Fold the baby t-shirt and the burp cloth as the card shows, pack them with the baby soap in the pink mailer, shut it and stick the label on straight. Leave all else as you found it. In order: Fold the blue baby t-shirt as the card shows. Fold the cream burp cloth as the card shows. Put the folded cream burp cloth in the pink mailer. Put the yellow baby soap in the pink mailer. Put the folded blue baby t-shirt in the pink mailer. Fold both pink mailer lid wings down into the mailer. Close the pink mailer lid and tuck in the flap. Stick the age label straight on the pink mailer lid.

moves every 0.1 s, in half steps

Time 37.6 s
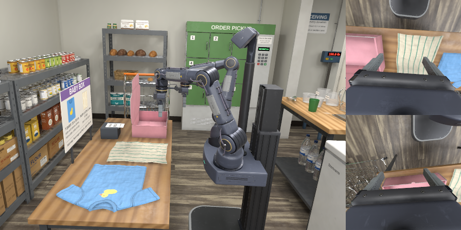C517 R526620697500600500494500400110e599544673 L487613615500600500494500400110e543548560

R502498499 L501498497
L489492487500500509500
L469480469503500523500
R503498496 L455470458503500532500
L451468455503500532500
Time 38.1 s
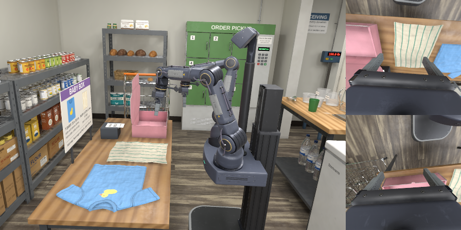C517 R526620697500600500494500400110e599544673 L479608608483599501494500400110e546546556

L451468455503500534500
L453468454502500535500
L453466454502500535500
L451466455501500533500
L452466457503500532500
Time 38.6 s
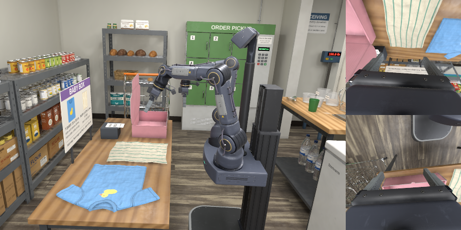C517 R526620697500600500494500400110e599544673 L466600596454588503494500400110e554543547

L454466456503500534500
L453466454502500535500
L454466456502500535500
L455464458503500532500
L455462455503500534500
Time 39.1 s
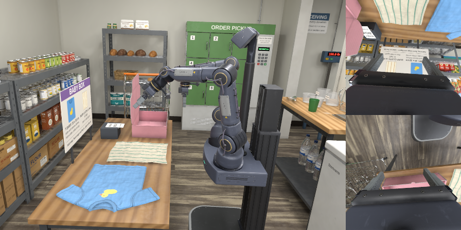C517 R526620697500600500494500400110e598544673 L452591585428569505494500400110e559542540

L456464457503500534500
L456464457501500533500
L469474469501500524500
L488486486
hold
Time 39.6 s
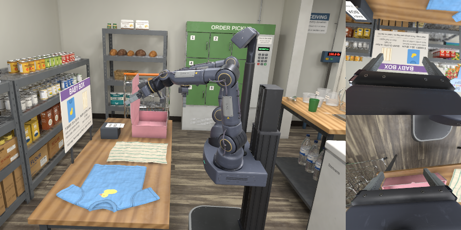C517 R526620697500600500494500400110e598544673 L444584577416553505493500400110e561542536

hold
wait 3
L503498496
hold
hold
hold
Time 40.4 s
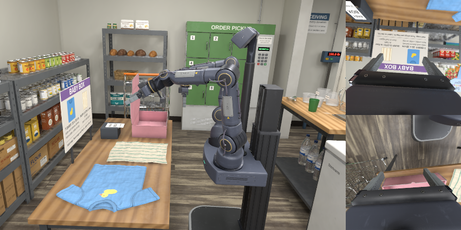C517 R526620697500600500494500400110e598544673 L444584577416553505494500400110e562542536

B500503500
B500511500
B500521500
L503498492501500502500 B500532500
B500542500
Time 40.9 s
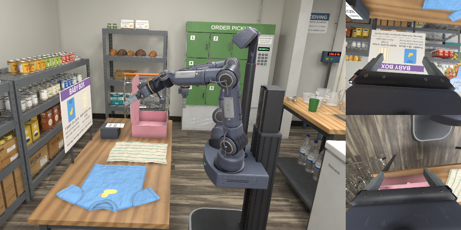C517 R526620689500600500494500400110e598544665 L444584569415553505494500400110e561542528

L503500496 B500549499
B500555499
B500561500
B500565500
B500566500
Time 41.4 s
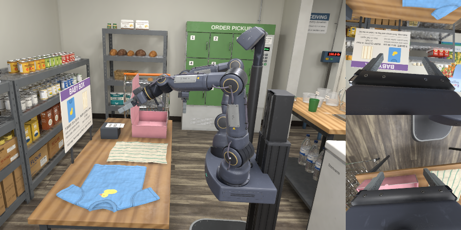C517 R524620661500600500494500400110e596544634 L442584541415553506494500400110e559542497

B500567499
L502498499 B500565499
B500561500
B500556500
B500549500
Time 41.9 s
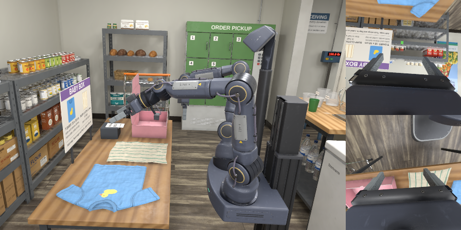C517 R522620624500600500494500400110e594544599 L440584504415553506493500400110e557542463

B500539500
B500531500
B500521500
B500510500
hold
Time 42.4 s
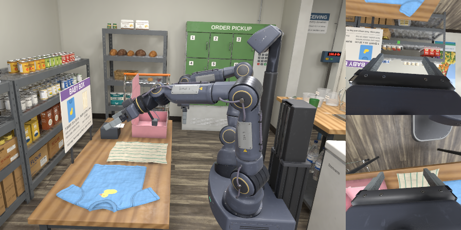C517 R521620608500600500494500400110e593544585 L439584488415553506493500400110e556542448

hold
hold
hold
hold
hold
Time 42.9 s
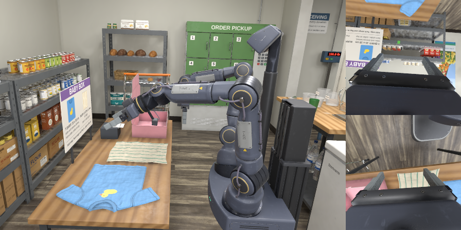C517 R521620609500600500494500400110e593544585 L439584489415553506493500400110e556542448

R477496467500500504500 L514514497500500491500
R450494435500500509500 L527530496499500480500
R442494424501500511500 L532534493497500477500
R441494422501500511500 L533534495497500477500
R442492424501500511500 L533534495499500476500
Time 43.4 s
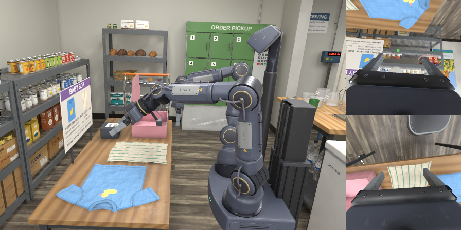C517 R509619595493600501494500400110e589544588 L445591489425565505493500400110e556542447

R439492423501500511500 L531536496499500476500
R441492422501500511500 L530534494498500479500
R443492426499500512500 L530534494498500479500
R442492424499498512500 L533534495499498476500
R440494425501498511500 L533534495499498476500
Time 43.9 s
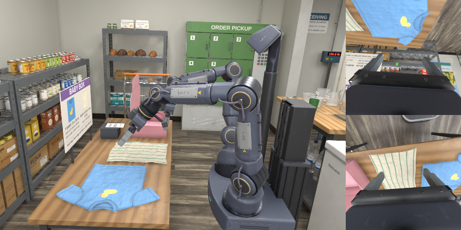C517 R494618576485599501493500400110e577545591 L452600487439579504493500400110e555542447

R440494425501500511500 L533534495497500477500
R442492424499500512500 L533534495497500477500
R443492426499500512500 L531532496498500479500
R443492426502500513500 L533532495500500478500
R442492424502500513500 L533532495499500476500
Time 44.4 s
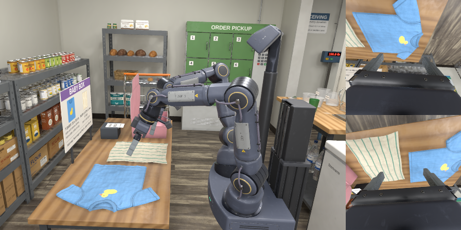C517 R476616553474596502494500400110e559546589 L461611486459591503494500400110e553543447

R448494430501500511500 L531528496498500479500
R468496458 L520518499498500487500
R490498485 L509506500
hold
L503498501500500500500
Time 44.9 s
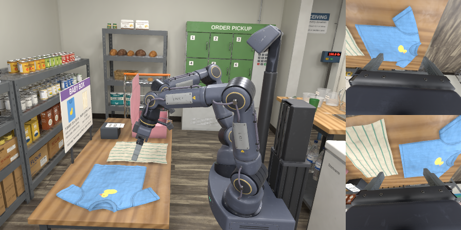C517 R468615543469595503494501400110e551548585 L465615486469595502494500400110e551543448

L502498499
hold
R504498500
hold
R503498501
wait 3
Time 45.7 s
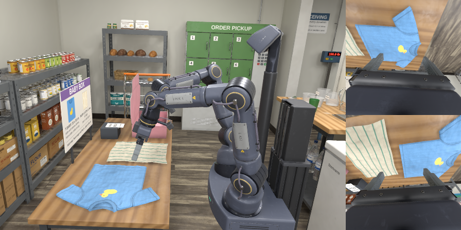C517 R469615543469595502494500400110e551548585 L465615486469595502494500400110e551543448

R498512501502484499495 L498512496496514497495
R494526501503470496490 L496526491496528496490
R491532500504466494500 L492534488496534496500
R493530499506466495485 L493534486496534496485
R493530499506466495500 L495530489495532494500
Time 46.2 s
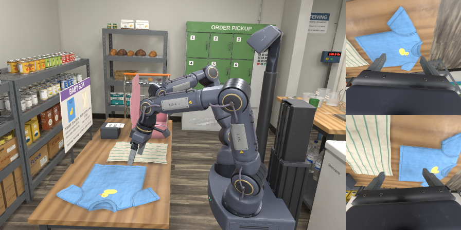C517 R467622543473596499518504402099e547550586 L463622483473596505471497404095e547544447

R494532501504466496491 L495530489493532495495
R492532502504464494500 L494530487494534496500
R494532501505464493495 L494532487496534496495
R493532499506466495500 L494532487496532496500
R494530501504466496495 L494532487494532496495
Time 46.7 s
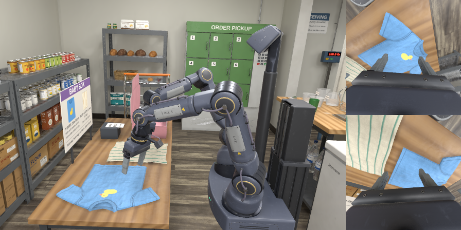C517 R464631544480598495550506413085e540554588 L461631480480598507443494418085e541547447

R492530502504466496500 L494530487494534496500
R492532502504466496495e468526512 L494530487495534494495
R492532502506464495500 L494532487495534494500
R493530504506464495495 L494532487494532496495
R494530501504466496500 L496530487494532496500
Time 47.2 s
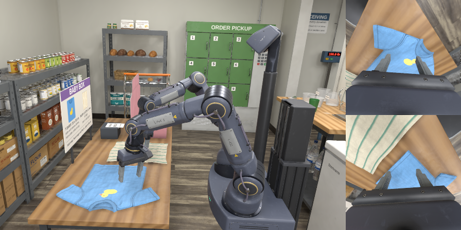C517 R462639544486599494576507435070e532560590 L459640477487599507420494441070e534550446

R495532503504466494495 L494530487496534496495
R493530504504466494500 L493530486496532496500
R492530502506466495495 L493532486493532495495
R494530501506466495500 L494530487493534495500
R492532502504466496495 L494532487496534496495
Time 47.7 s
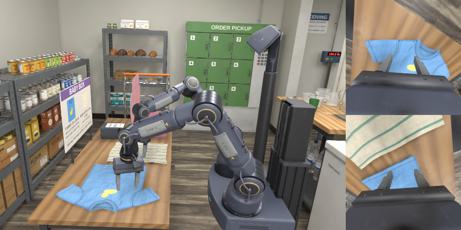C517 R459648545494600496593504463060e525567590 L457649473494600505405496469060e526555446

R493532504504466496500 L494532487496534496500
R493530504504466496495 L496530487494532496495
R493530504506466495500 L493530486494532496500
R493530504506468495500 L494528487496530496500
R496518500503480496500 L496518493496518497500
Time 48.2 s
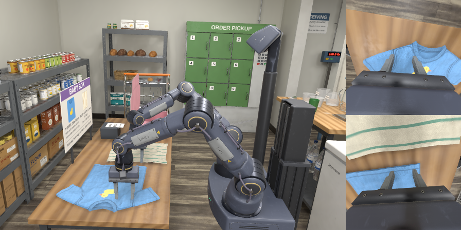C517 R457656545499600499600501492050e517574589 L455657470499600501400499497050e519561445

hold
hold
R503498501501500502500 L502498499500500500500
L502498499
R501506497 L504506498
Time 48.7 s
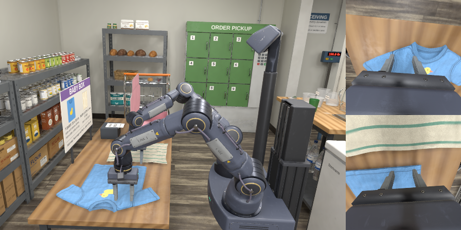C517 R457658545500600500600500498050e517574589 L454658469500600500400500503050e519561445

R503518492 L503518496
R504522489 L502522495
R502514495 L501514497
R502508499 L502508499
R503508501 L503508501
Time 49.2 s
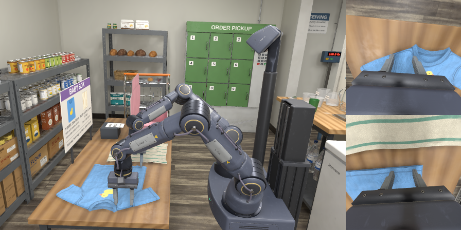C517 R457662544500600500600500498050e516576588 L455662468500600500400500502050e517562445

hold
R502502499
hold
hold
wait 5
R503500501 L501502502
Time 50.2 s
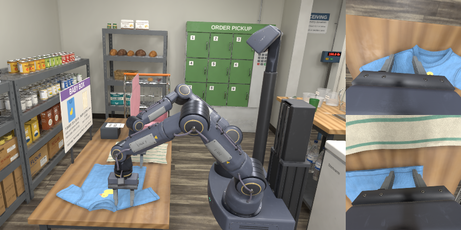C517 R457663544500600500600500498050e515576588 L455663469500600500400500502050e517563445

R503502501 L501504502
R500504500 L503504501
R502504499 L502502499
R502504499 L502504499
R503504501 L502504499
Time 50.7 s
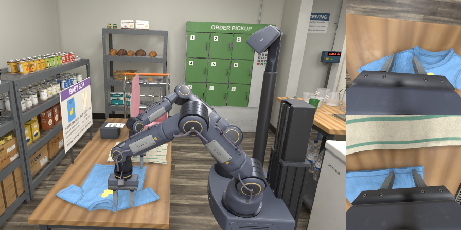C517 R457665544500600500600500498050e515577588 L455665469500600500400500502050e516563445

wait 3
R503502501500500500493 L502500499500500500493
hold
hold
R503502501500500500504 L503500501500500500504
R503502501500500500510 L503500501500500500510
